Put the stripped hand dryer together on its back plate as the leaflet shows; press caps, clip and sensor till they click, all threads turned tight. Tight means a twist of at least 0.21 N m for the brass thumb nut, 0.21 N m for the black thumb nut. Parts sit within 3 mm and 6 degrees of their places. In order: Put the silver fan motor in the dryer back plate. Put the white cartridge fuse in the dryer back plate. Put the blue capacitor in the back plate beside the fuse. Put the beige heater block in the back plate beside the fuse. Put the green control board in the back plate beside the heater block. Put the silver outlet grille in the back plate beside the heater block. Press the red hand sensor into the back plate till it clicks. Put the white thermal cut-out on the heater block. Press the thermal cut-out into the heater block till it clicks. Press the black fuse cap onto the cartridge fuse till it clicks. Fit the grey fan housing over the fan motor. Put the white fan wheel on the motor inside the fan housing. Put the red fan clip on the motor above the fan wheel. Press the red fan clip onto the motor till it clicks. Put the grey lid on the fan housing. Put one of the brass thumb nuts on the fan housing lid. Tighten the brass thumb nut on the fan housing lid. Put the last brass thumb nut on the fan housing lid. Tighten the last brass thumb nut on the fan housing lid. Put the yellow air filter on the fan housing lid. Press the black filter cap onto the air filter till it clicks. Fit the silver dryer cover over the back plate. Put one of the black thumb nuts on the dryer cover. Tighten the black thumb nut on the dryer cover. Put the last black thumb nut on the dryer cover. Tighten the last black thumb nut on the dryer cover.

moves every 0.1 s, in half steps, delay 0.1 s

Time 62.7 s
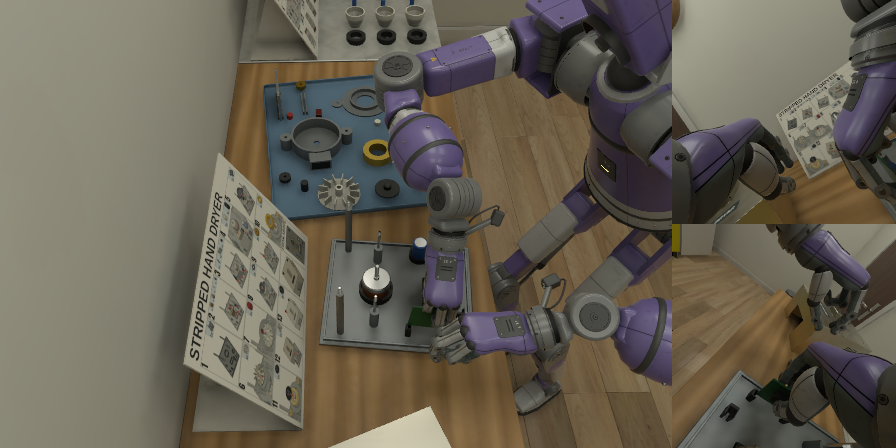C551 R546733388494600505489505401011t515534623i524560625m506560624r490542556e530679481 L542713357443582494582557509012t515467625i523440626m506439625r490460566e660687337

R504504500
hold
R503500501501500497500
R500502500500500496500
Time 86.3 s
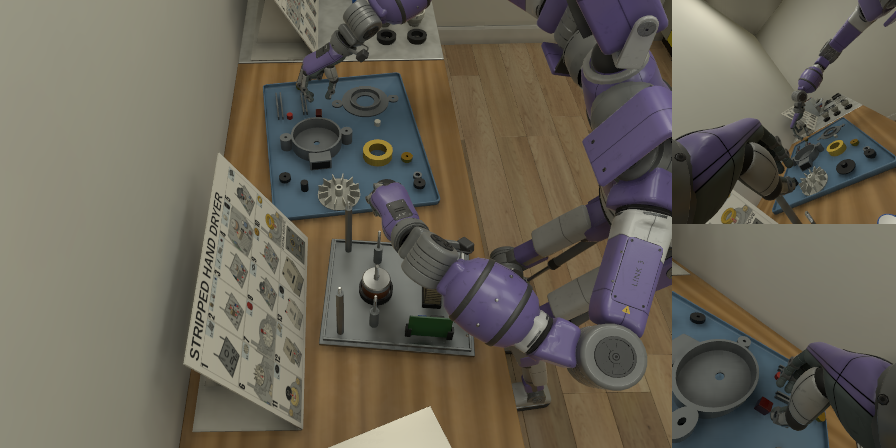C551 R489737546500600500400500499028t515526624i524568625m507568625r490541566e578663575 L522713431480582554528557423012t515467625i523440626m506439625r490460566e598701349

hold
hold
hold
R498516497
R496532493
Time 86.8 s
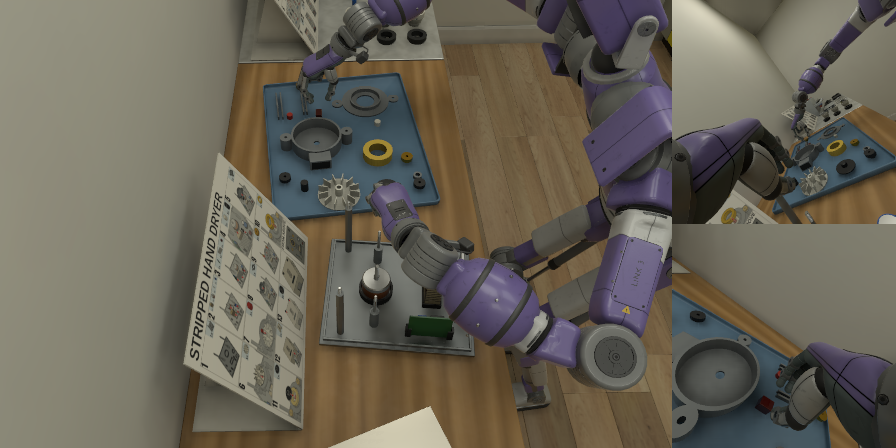C551 R489737546500600500400500499028t515526624i524568625m507568625r490541566e578664574 L522713431480582554528557423012t515467625i523440626m506439625r490460566e598701349

R496540493501498502500
R498538497
R501536497
R500532500
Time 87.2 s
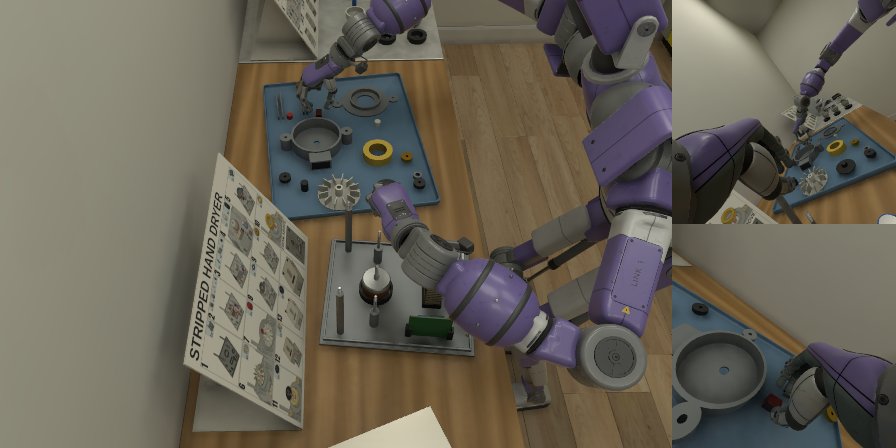C551 R488744545500600500400500498028t515526624i524568625m507568625r490541566e576667573 L522713431480582554528557423012t515467625i523440626m506439625r490460566e598701349

R500520500
hold
hold
Rt500503500i500498500m500497500
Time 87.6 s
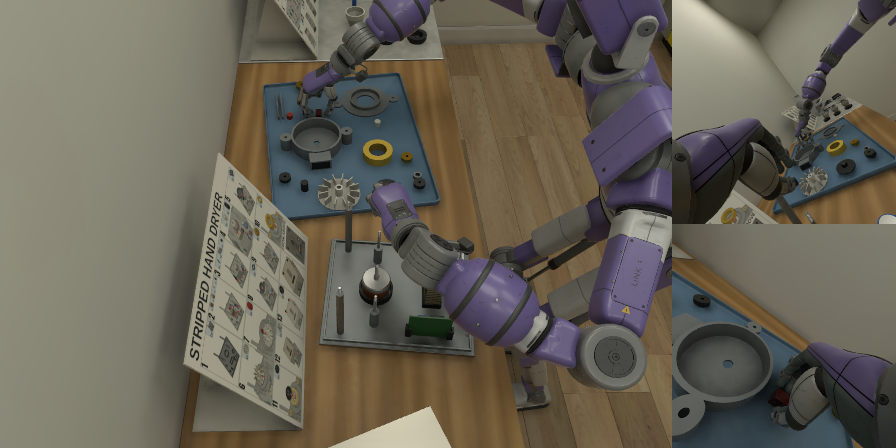C551 R488749545499600500400499498028t515526624i524568625m507568625r490541566e575669572 L522713431480582554528557423012t515467625i523440626m506439625r490460566e598701349

Rt500509500i500493500m500491500
Rt500511500i500489500m500489500
Rt501505499i499499500m500498499
Rt501508497i499498499m499497498r500500498
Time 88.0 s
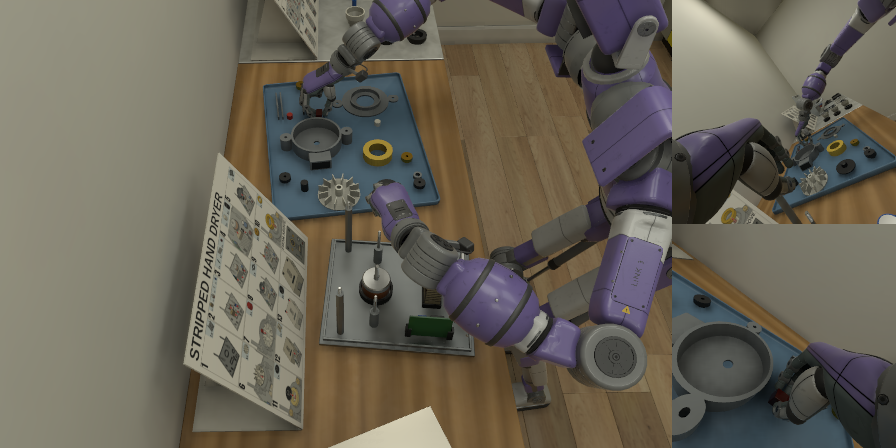C551 R488749545499600500400499498013t515532625i524561626m507560626r490541566e575669572 L522713431480582554528557423012t515467625i523440626m506439625r490460566e598701349

Rt501511496i499497498m499496497r500500497
Ri499495498
Rt501508498r500500497
Rr500500497
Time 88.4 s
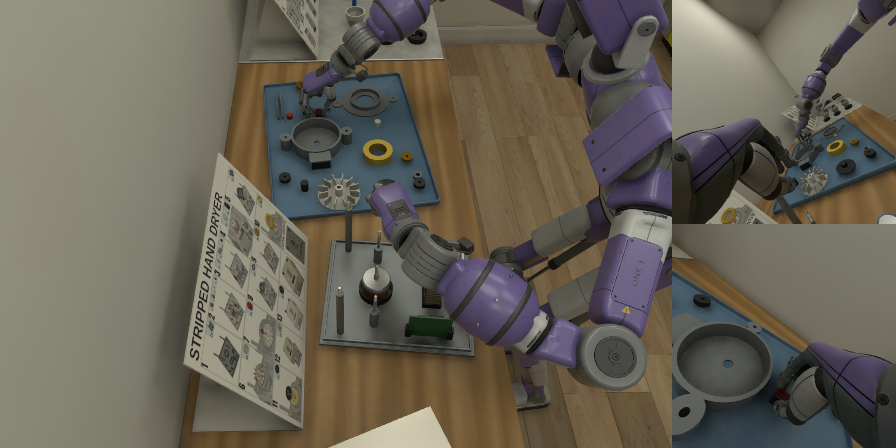C551 R488749545499600500400499498012t515535624i523562625m506561625r490541563e575669572 L522713431480582554528557423012t515467625i523440626m506439625r490460566e598701349

hold
Rr500501497
R500496500
R500472500e501480502
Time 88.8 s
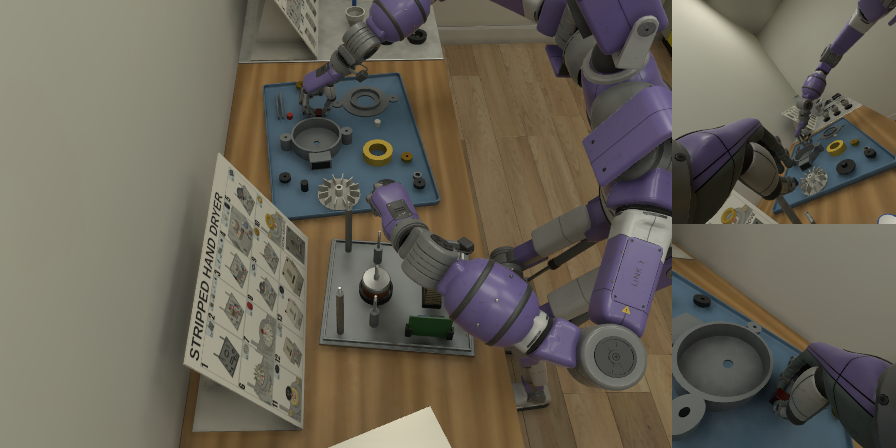C551 R488749545499600500400499498012t515534624i523562625m506561625r490541559e575669572 L522713431480582554528557423012t515467625i523440626m506439625r490460566e598701349

R502444496t500509497r500501498
R514422474
R533420448498502501500
R554444416498502504500
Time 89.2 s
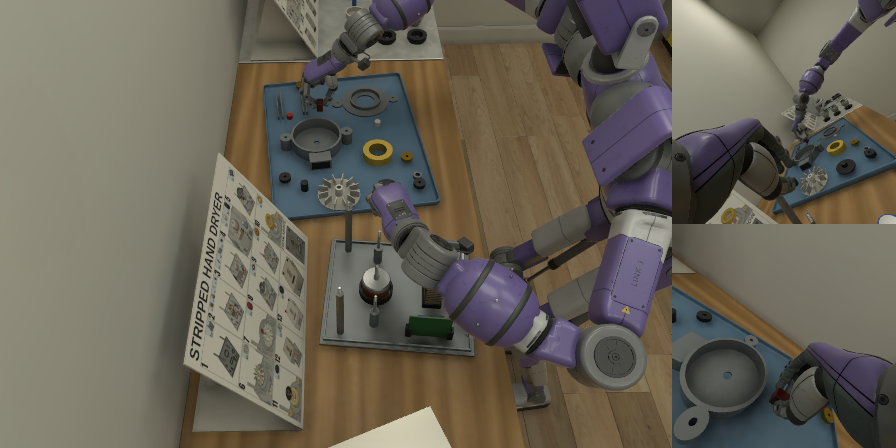C551 R490737541499600500400499498012t514535624i523562625m506561625r490542557e577664574 L522713431480582554528557423012t515467625i523440626m506439625r490460566e598701349

R567476393496502505500
R576498381496502505500e491498494
R573502380496502505500
R575502379496502505500
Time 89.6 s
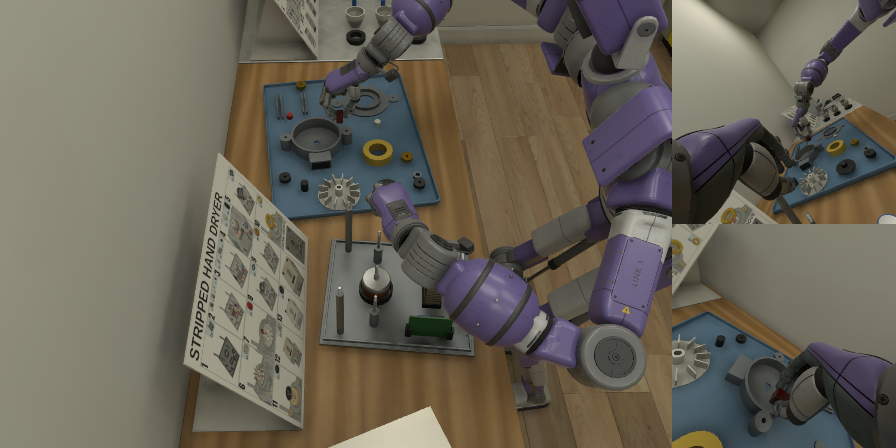C551 R502732523496600498400496500012t514535624i523562624m506561625r490543557e580662576 L522713431480582554528557423012t515467625i523440626m506439625r490460566e598701349

R576504381495502503500
R576504381496502505500e443512451
R576504381496502505500e431510432
R575504379496504505500e423518416
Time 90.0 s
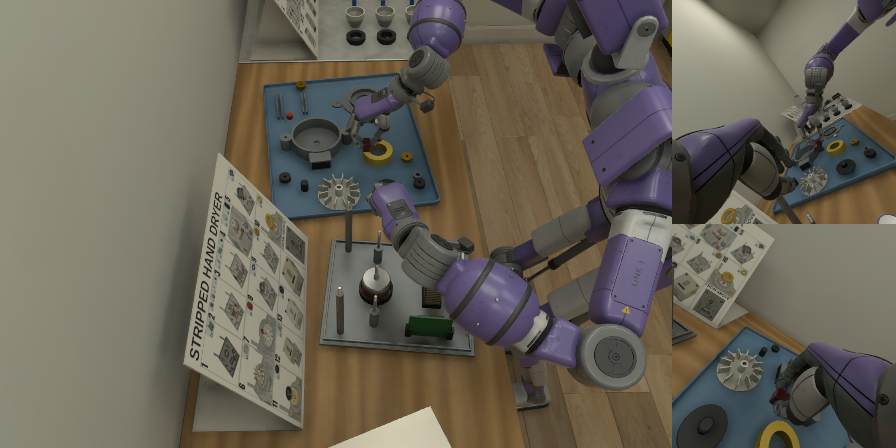C551 R519732496491599496400491502012t514535624i523562624m506561625r490543557e571664569 L522713431480582554528557423012t515467625i523440626m506439625r490460566e598701349

R577508378496504505500e420528399
R574506382496502505500e424528385
R575506384496502505500e432532370
R574506382496502505500e444540356
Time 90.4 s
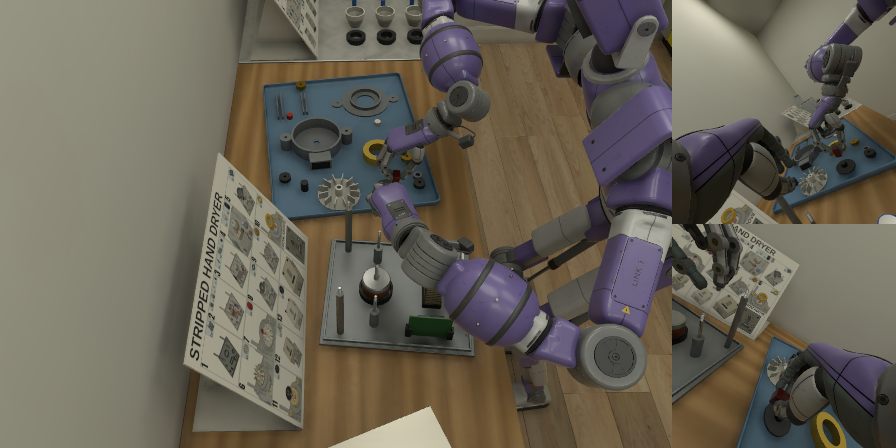C551 R532733474487599493401487504012t514535624i523562624m506561625r490543557e555669549 L522713431480582554528557423012t515467625i523440626m506439625r490460566e598701349

R576508381496502505500e459548346
R575508379497502507500e475548338
R576510381497502507500e494548338
R571514388496502505500e514554354
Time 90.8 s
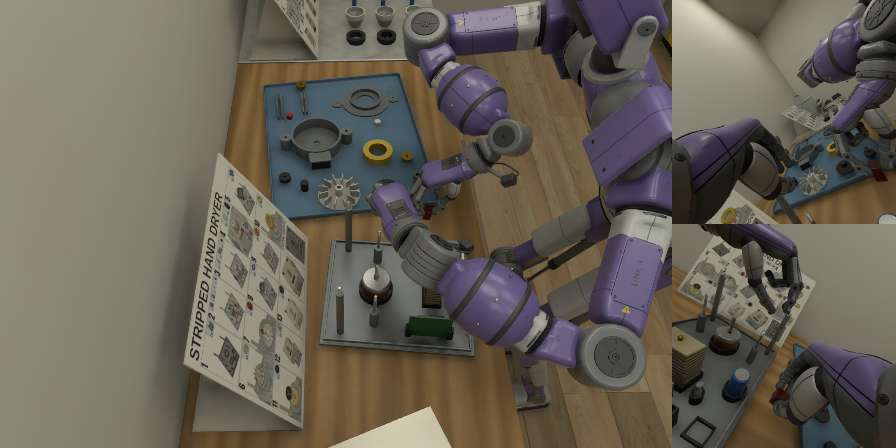C551 R549735447482598491402483506012t514535624i523562624m506561625r490543557e547678518 L522713431480582554528557423012t515467625i523440626m506439625r490460566e598701349

R564522403498502504500e522544375
R539538442t500508498m500496499r500501499e522540427
R513546480e516542480
R500536500
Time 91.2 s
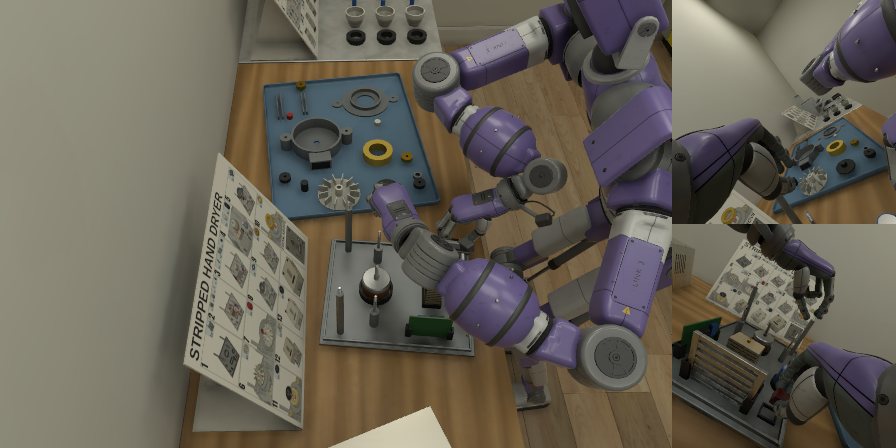C551 R560741431480597490402481508012t514534624i523562624m506561625r490543556e550687493 L523713431480582554528557423012t515467625i523440626m506439625r490460566e598701349

hold
R500502500
hold
hold
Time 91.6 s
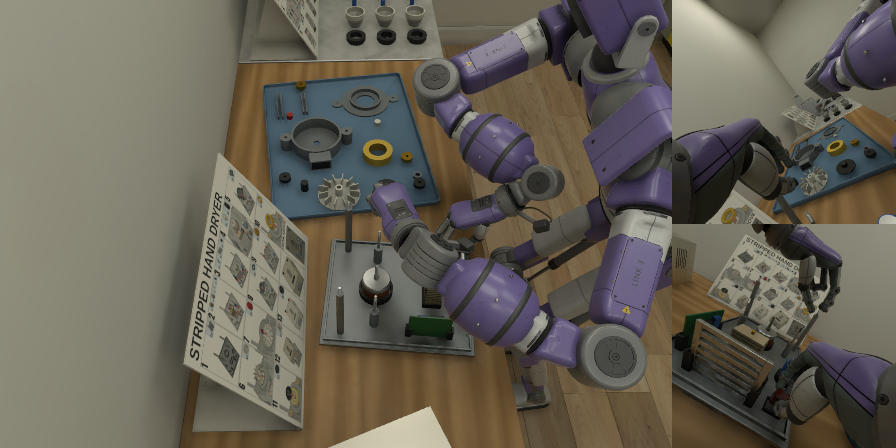C551 R560744431480597490402481508012t514534624i523562624m506561625r490543556e551691494 L522713431480582554528557423012t515467625i523440626m506439625r490460566e598701349

hold
R500504500497500499500
R502508499e504520510
R502510499497498499500e506526513
R500508500e506524510
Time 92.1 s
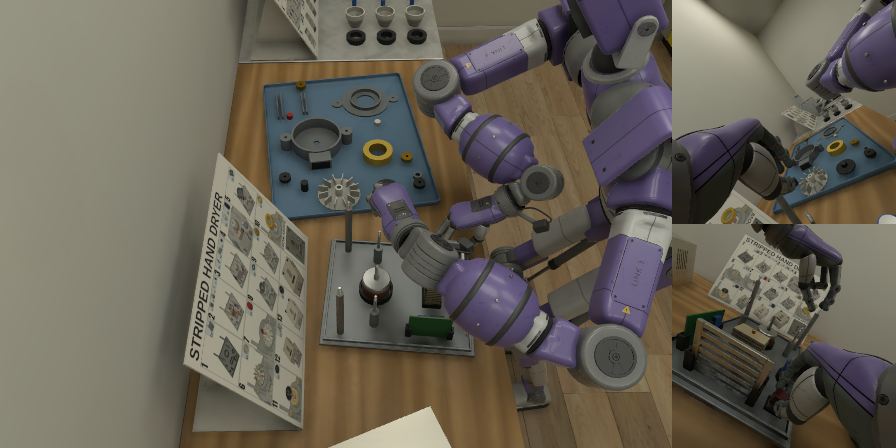C551 R560745431480597488402481508012t514534624i523562624m506561625r490543556e552692495 L522713431480582554528557423012t515467625i523440626m506439625r490460566e598701349

R501506502e505516508
R504504502e505514504
R505500504e502506503
R505500504501500497500e501502502
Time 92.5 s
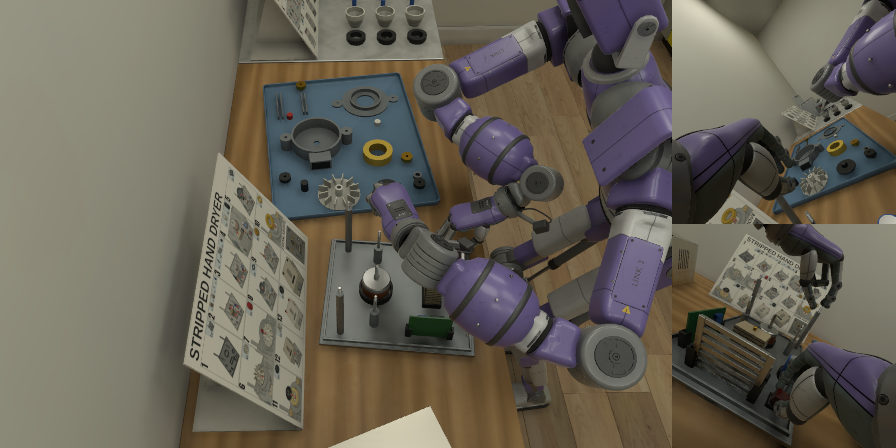C551 R561746431480597488402481507012t514535624i523562624m506561625r490543556e553696496 L522713431480582554528557423012t515467625i523440626m506439625r490460566e598701349

R500500500505500490500e502508506
R498502497510500479500e506520510
R495504496514500474500m500494498e511530510
R495506496514500474500e514530508
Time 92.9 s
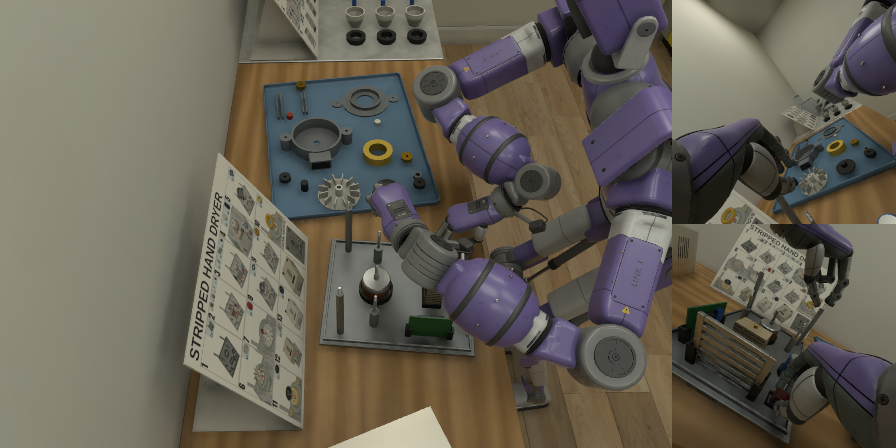C551 R560746431489599492401490507012t514535624i523562624m506562625r490543556e553698498 L522713431480582554528557423012t515467625i523440626m506439625r490460566e598701349

R495506496508500483500e512526504
R496506498
R498504497502500499500
R498502497
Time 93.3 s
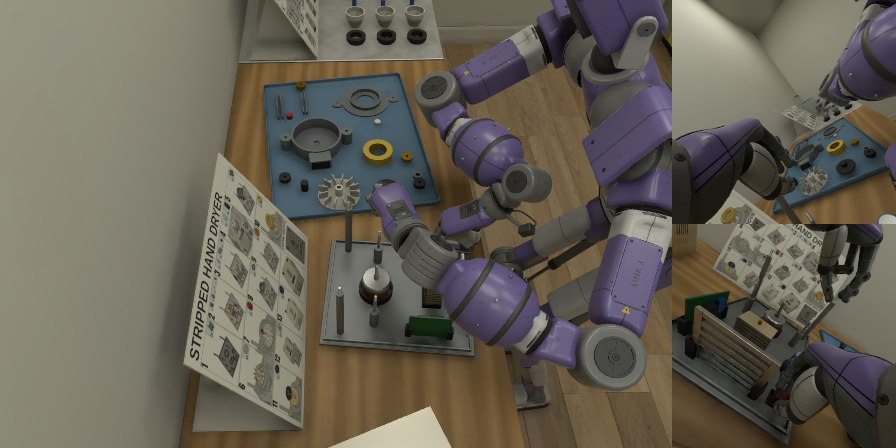C551 R560747430499600498400499507012t514535624i523562624m507561625r490543556e555703499 L522713431480582554528557423012t515467625i523440626m506439625r490460566e598701349

hold
hold
hold
hold
hold
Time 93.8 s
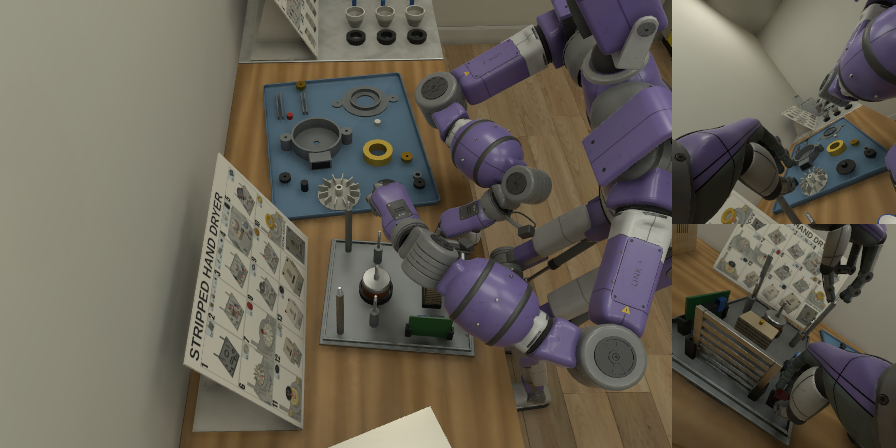C551 R559747430499600498400499507012t514534624i523562624m507561625r490543556e555703498 L522713431480582554528557423012t515467625i523440626m506439625r490460566e598701349

Rt501517494i500492498m499490496r500499501
R500500500t503529487i499486495m499485492
R500502500t504532485i498485495m499483492
R500504500t505532484i497485494m499483491e505510504
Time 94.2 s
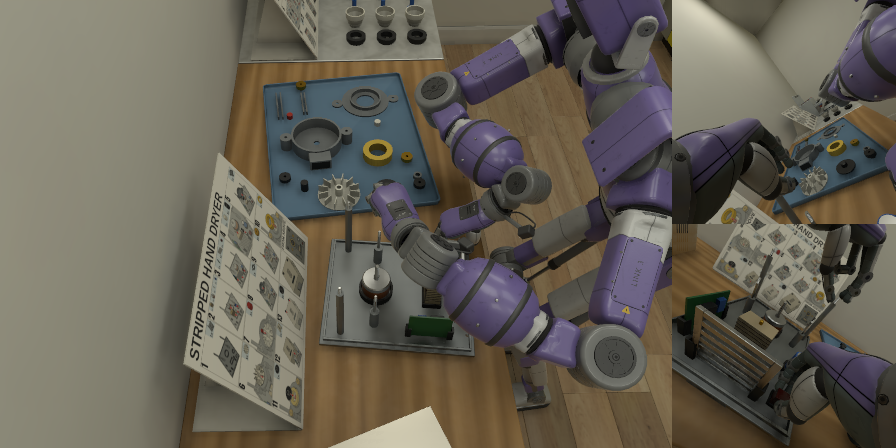C551 R559747430499600498400499507010t513535624i524560624m507561625r490543557e555703498 L522713431480582554528557423012t515467625i523440626m506439625r490460566e598701349

R500506500i497485495r500501499e508516505
R500506500e509518504
R500508500e509516504
R500510500e508514505
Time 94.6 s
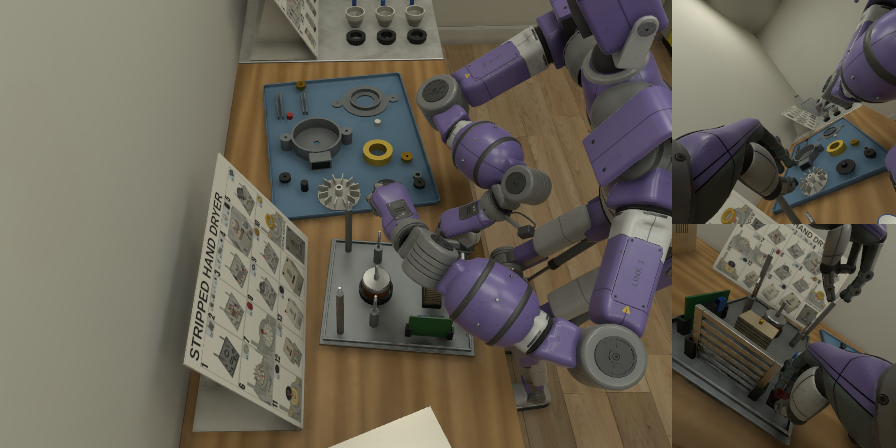C551 R559747430499600498400499507010t514536623i524560625m508561625r490543556e556705499 L523713431480582554528557423012t515467625i523440626m506439625r490460566e598701349

R500512500t505531486m497483492
hold
R500514500
R501516502t506530487i498486495m500484493
